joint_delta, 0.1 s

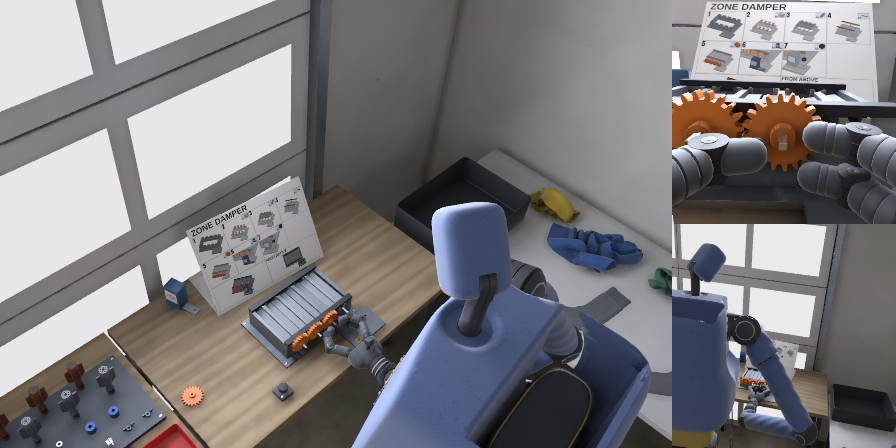R joints -16 39 -52 113 66 1 111, 534 -273 57, 99 -10 3, -10 -99 -3, 22, tips 0 -23 158, 15 22 160, -15 21 160. Torso joints 901. Base. Camera -164 689 1736, 42 -55 -72, -76 -64 5

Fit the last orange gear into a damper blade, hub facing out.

R486514484521510506472501i500500500m500500500 B500500500
